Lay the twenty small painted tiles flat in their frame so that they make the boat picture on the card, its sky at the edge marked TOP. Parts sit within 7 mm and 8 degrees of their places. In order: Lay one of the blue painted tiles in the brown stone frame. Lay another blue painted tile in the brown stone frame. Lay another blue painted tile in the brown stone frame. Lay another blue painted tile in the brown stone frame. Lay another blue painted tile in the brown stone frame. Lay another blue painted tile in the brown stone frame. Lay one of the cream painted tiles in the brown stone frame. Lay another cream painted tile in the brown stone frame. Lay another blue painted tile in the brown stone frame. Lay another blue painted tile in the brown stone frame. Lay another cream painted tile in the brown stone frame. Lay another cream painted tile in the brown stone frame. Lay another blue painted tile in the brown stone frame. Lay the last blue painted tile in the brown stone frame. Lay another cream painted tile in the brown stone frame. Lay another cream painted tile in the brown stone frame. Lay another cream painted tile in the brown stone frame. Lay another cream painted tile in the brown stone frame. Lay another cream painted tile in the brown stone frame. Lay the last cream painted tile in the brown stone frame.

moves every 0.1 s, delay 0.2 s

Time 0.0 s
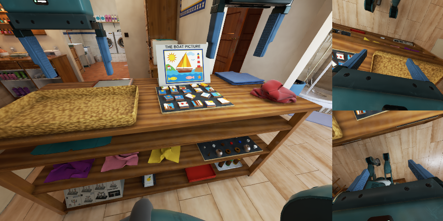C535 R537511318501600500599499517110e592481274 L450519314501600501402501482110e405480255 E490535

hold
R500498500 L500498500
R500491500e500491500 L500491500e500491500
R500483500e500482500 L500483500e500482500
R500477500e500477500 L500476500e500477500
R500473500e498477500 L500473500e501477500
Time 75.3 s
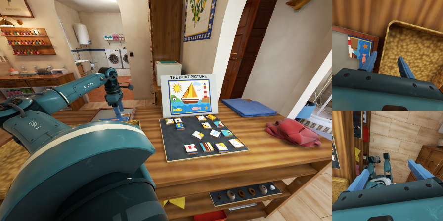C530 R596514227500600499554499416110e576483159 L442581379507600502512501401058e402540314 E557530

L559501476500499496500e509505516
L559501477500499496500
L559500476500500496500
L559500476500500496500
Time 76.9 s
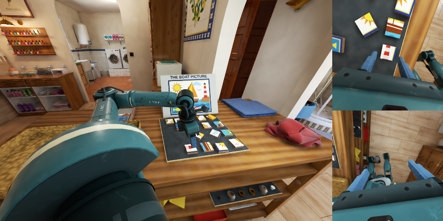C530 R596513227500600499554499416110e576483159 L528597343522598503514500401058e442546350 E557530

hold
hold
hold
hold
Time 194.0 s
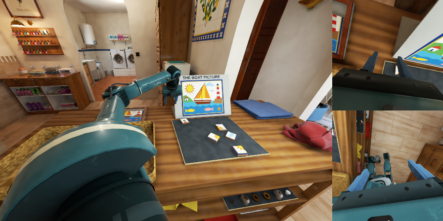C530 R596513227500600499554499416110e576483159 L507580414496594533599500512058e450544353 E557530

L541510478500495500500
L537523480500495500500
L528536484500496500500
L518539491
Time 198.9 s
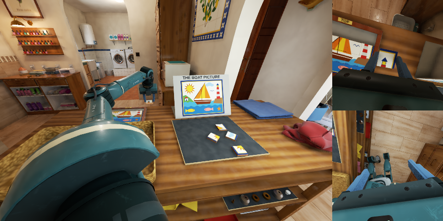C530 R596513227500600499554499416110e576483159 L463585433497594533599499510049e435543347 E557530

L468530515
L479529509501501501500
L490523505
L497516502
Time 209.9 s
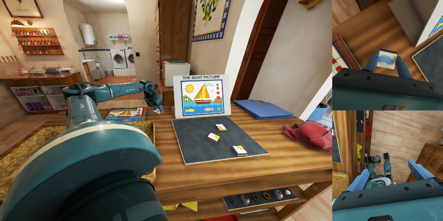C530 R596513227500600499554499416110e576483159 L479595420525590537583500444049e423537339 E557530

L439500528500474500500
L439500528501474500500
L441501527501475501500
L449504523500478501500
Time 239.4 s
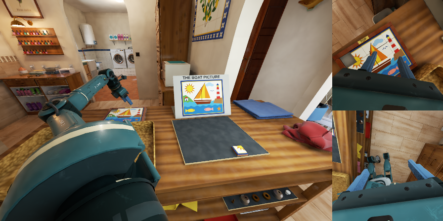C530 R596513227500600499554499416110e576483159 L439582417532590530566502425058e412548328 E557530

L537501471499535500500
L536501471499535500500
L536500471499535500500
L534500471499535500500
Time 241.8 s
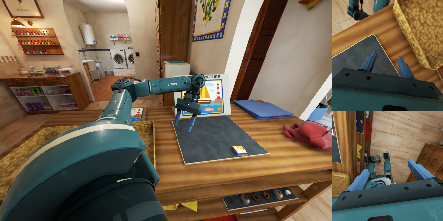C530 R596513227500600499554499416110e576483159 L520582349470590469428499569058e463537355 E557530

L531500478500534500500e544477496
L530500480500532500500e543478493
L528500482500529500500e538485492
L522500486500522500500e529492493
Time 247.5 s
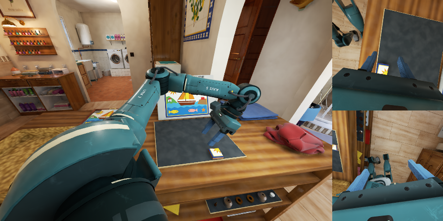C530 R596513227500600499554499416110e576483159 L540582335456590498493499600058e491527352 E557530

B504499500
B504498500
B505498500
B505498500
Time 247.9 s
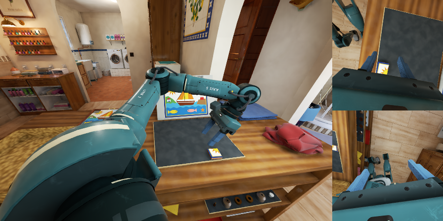C530 R596513227500600499554499416110e576483159 L540582335456590498493499600058e491527352 E557530

B505498500
B504498500
B505498500
B505497500
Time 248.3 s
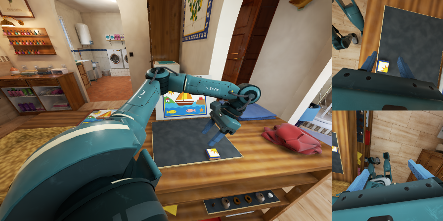C530 R596513227500600499554499416110e576483159 L540582335456590498493499600058e491526352 E557530

B505497500
B505498500
B505498500
B505498500
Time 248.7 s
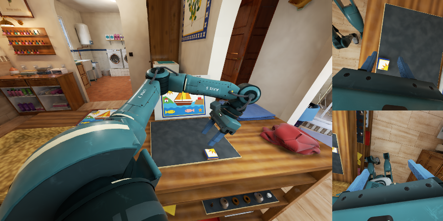C530 R596513227500600499554499416110e576483159 L540582335456590498493499600058e491526352 E557530

B505497500
B505498499
B505498499
B504498500
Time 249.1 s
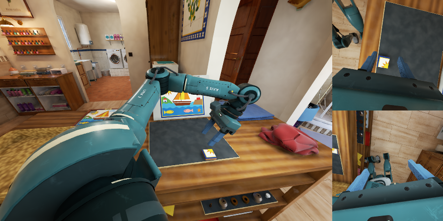C530 R596513227500600499554499416110e576483159 L540582335456590498493499600058e491527352 E557530

B504498501
B504498500
B504498500
B504498500
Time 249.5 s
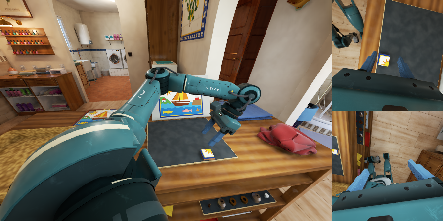C530 R596513227500600499554499416110e576483159 L540582335456590498493499600058e491527352 E557530

B503498500
B503499500
B503499500
hold
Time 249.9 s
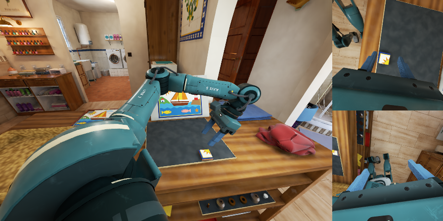C530 R596513227500600499554499416110e576483159 L540582335456590498493499600058e491526352 E557530

B502499500
hold
B501499500
hold
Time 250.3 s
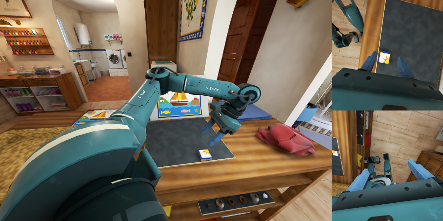C530 R596513227500600499554499416110e576483159 L540582335456590498493499600058e491527352 E557530

hold
hold
L500501500
L499504500
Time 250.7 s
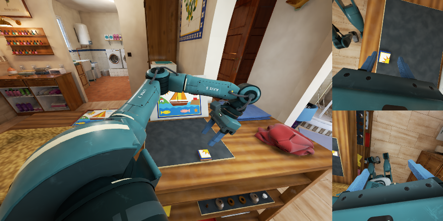C530 R596513227500600499554499416110e576483159 L540582335456590498493499600058e491527352 E557530

L498509500
L498519500
L499528500
L500532500
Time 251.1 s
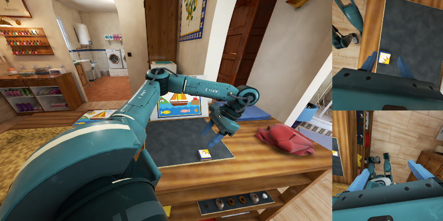C530 R596513227500600499554499416110e576483159 L539586335456590498493499600058e491528352 E557530

L500530499
L500523499
L500514500
L500507500
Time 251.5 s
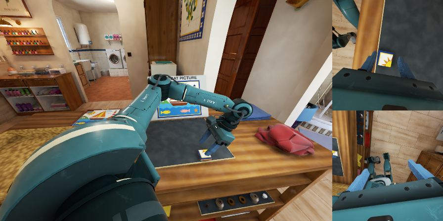C530 R596513227500600499554499416110e576483159 L539598335456590498493499600058e492534353 E557530

L500502500
hold
hold
hold
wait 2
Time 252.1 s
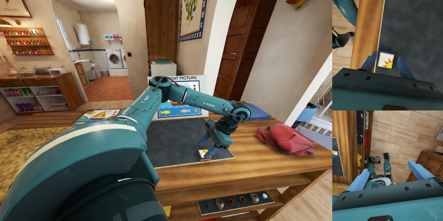C530 R596513227500600499554499416110e576483159 L539600335456590498493499600058e492535353 E557530

L500502500
L501505499500499500500
L502509499
L503511498
L502510499
L501506500
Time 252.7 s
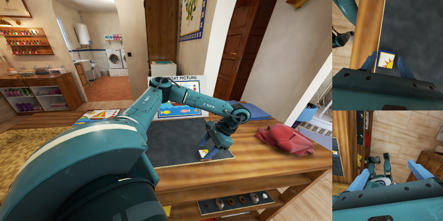C530 R596513227500600499554499416110e576483159 L539602335456590497492499600058e493536353 E557530

L500503500
Le499498500
hold
hold
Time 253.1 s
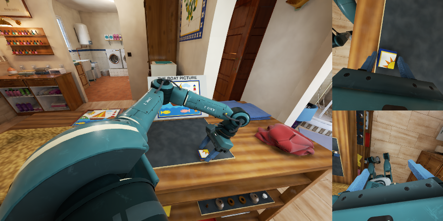C530 R596513227500600499554499416110e576483159 L540605335456590497492499600058e494537352 E557530

hold
L500500500500500500487
hold
hold
hold
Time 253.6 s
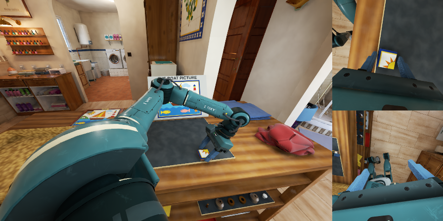C530 R596513227500600499554499416110e576483159 L540605335456590497493499600053e494536352 E557530

hold
L500500500500500500494
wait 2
L500495500
L500488501500499500500
L496476504500495500500
L490468507500489500500
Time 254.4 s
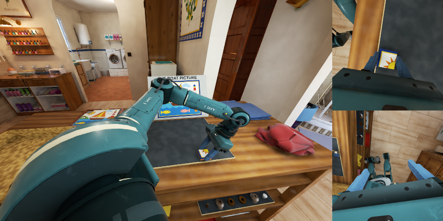C530 R596513227500600499554499416110e576483159 L540603335456590497492499600049e493535352 E557530

L483465514500480499500
L476469520500471500500e463490505
L473475523500466500500e458493504
L473482523500466500500
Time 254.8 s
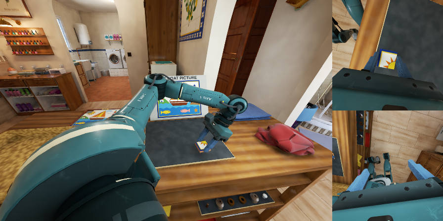C530 R596513227500600499554499416110e576483159 L535590339459590488471499596049e481531354 E557530

L473487524500466501500
L474491524500466501500
L474495524500466500500
L474498525500466500500
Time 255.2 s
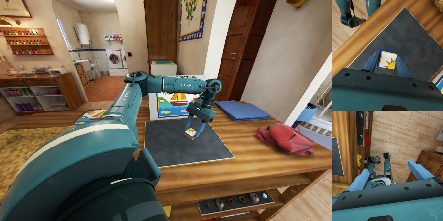C530 R596513227500600499554499416110e576483159 L523583349470590469428499569049e464532355 E557530

L474499525500466500500
L475500525500466500500
L475500526501466500500
L475500527501466500500
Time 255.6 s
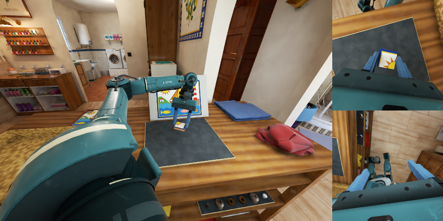C530 R596513227500600499554499416110e576483159 L512582359488590458403500526049e448537352 E557530

L475499527500466500500
L475500527500466500500
L475500527501466500500
L475500528501466500500
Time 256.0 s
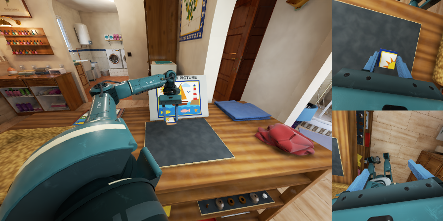C530 R596513227500600499554499416110e576483159 L502582370510590458403500476049e436541348 E557530

L475499529500466500500
L474500529500466500500
L474500529501466500500e483512487
L473500529501466500500e485513487
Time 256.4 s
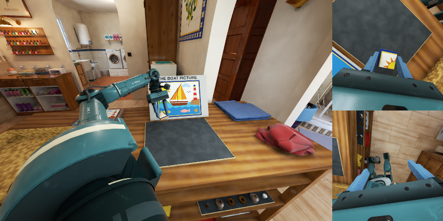C530 R596513227500600499554499416110e576483159 L491582383530590468427500432049e427545342 E557530

L473500530500466499500
L473500530500465499500
L471501530500465500500
L472500530501466500500
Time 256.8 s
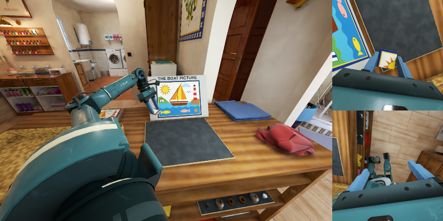C530 R596513227500600499554499416110e576483159 L480583395542590487469500405049e421550338 E557530

L471500531501466500500e494506494
L471499530500466500500e496504496
L471499530500465500500e497502497
L470500530500465500500e498501498
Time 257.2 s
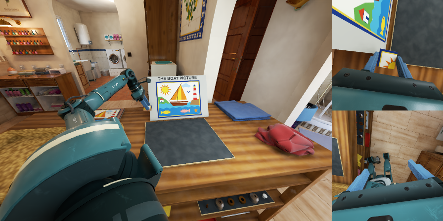C530 R596513227500600499554499416110e576483159 L468583408543590509519501402049e419552335 E557530

L469500530501466500500
L469500530500466500500
L469500529500465500500
L469500529500465500500
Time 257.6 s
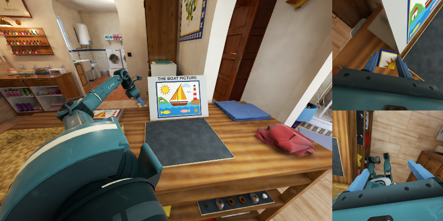C530 R596514227500600499554499416110e576483159 L455583421534590528564500423049e419551335 E557530

L469500529500465501500
L470500528500466501500
L471500526501468500500
L473500523501471500500
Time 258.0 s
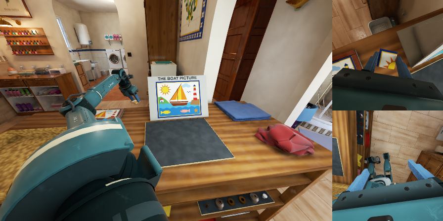C530 R596513227500600499554499416110e576483159 L441583433516590541593500464049e422547339 E557530

L479500518500477501500
L487500512500484501500
L494500506500492500500
hold
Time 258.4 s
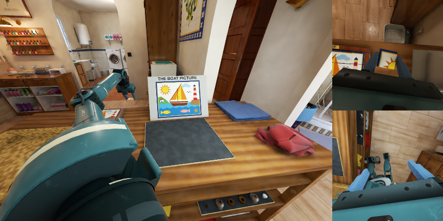C530 R596513227500600499554499416110e576483159 L431583442499590544600500502049e429544344 E557530

hold
hold
hold
hold
hold
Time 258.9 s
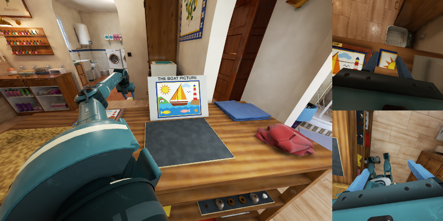C530 R596513227500600499554499416110e576483159 L430583443498590544600500506049e430543344 E557530

B498501500
hold
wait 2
B499500500
hold
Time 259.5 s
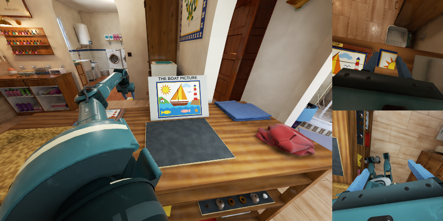C530 R596513227500600499554499416110e576483159 L430583443498590544600500506049e430543344 E557530

B498501500
hold
B498501500
B498501500
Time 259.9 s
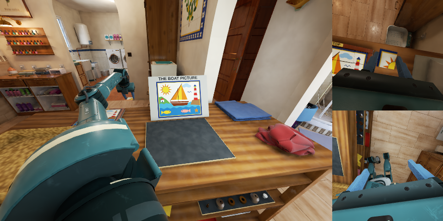C530 R596514227500600499554499416110e576483159 L430583443498590544600500506049e430543344 E557530

B497501500
B497501500
B496502500
B496502500
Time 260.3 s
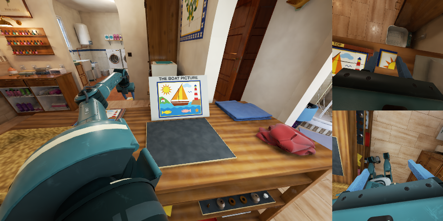C530 R596513227500600499554499416110e576483159 L430583443498590544600500506049e429543344 E557530

B496502500
B496502500
B496502500
B496502500
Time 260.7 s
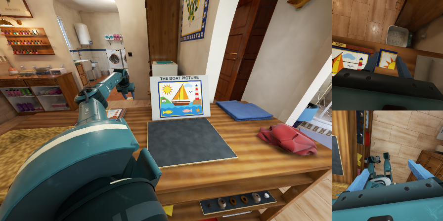C530 R596513227500600499554499416110e576483159 L430583443498590544600500506049e429543344 E557530

B496502500
B495502500
B495502500
B495502500
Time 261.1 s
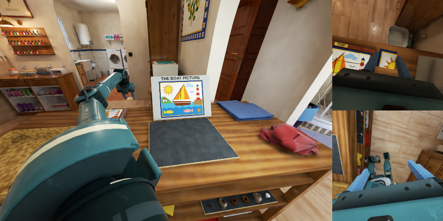C530 R596514227500600499554499416110e576483159 L430583443498590544600500506049e429543344 E557530

B495502500
B495502500
B495502500
B495502500
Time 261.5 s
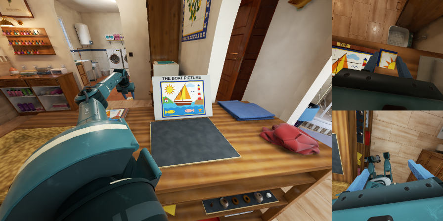C530 R596514227500600499554499416110e576483158 L430583443498590544600500506049e429543344 E557530

B495502500
B495503500
B495503501
B495502501
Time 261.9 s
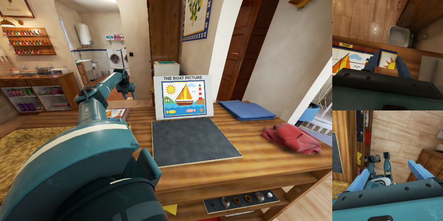C530 R596514227500600499554499416110e576483159 L430583443498590544600500506049e429543344 E557530

B495502500
B495502499
B495502500
B496502500
